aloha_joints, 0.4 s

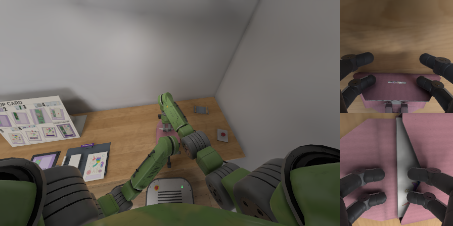R joints -23 12 47 32 139 129 -23, 491 2 4, -21 0 -98, -98 -1 21, 28, tips 19 -22 130, 18 22 131, -18 22 131, -18 -22 130. L joints -48 -18 18 119 115 141 79, 317 -2 38, 22 0 -98, 0 100 0, 61, tips 19 38 139, 18 -38 139, -18 -38 139, -18 38 139. Torso joints 761. Base. Head -2 55. Camera 104 -3 747, 57 -3 -82, -4 -100 0
[-0.837, -0.317, 0.318, 2.069, 2.008, 2.468, 1.379, 0.48, 0.019, 0.038, 0.139, 0.018, -0.038, 0.139, -0.018, -0.038, 0.139, -0.018, 0.038, 0.139, -0.408, 0.217, 0.825, 0.552, 2.419, 2.247, -0.399, 0.22, 0.019, -0.022, 0.130, 0.018, 0.022, 0.131, -0.018, 0.022, 0.131, -0.018, -0.022, 0.130, 0.761, 0.000, 0.000, 0.000, -0.043, 0.959]

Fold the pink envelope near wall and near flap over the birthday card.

[-0.804, -0.273, 0.284, 2.068, 2.041, 2.330, 1.424, 0.48, 0.019, 0.038, 0.139, 0.018, -0.038, 0.139, -0.018, -0.038, 0.139, -0.018, 0.038, 0.139, -0.406, 0.223, 0.813, 0.544, 2.426, 2.245, -0.399, 0.23, 0.018, -0.024, 0.132, 0.018, 0.022, 0.131, -0.018, 0.024, 0.131, -0.018, -0.023, 0.132, 0.760, 0.000, 0.000, 0.000, -0.043, 0.957]
